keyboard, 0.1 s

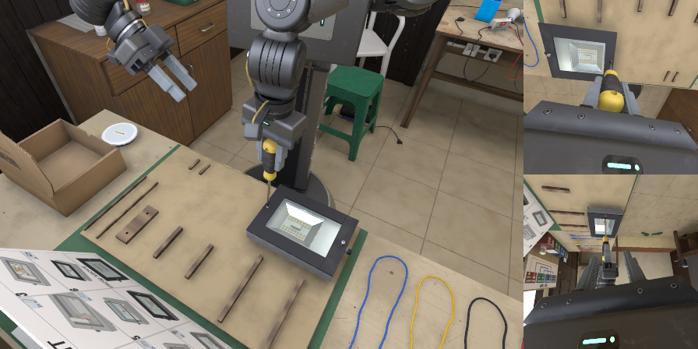R -144 344 540, 67 70 -27, 24 14 96, 44. L 30 441 446, 0 100 0, -79 0 62, 32. Base. Camera 651, 2 74 68, 100 -3 0

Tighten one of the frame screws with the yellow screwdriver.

L> e12 x31
